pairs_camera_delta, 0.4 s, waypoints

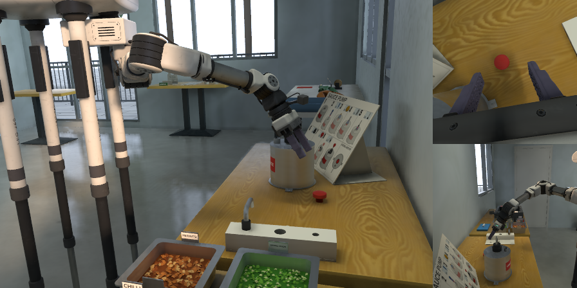R 261 19 1110, 51 86 -2, -44 24 -86, 66. Base. Camera 467, -5 -97 -25

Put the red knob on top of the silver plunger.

position x=+15 y=+93 z=+16 rotation rx=-5.2 ry=-18.4 rz=-21.9 | base forward=+0 left=+0 turn_left=+0.0
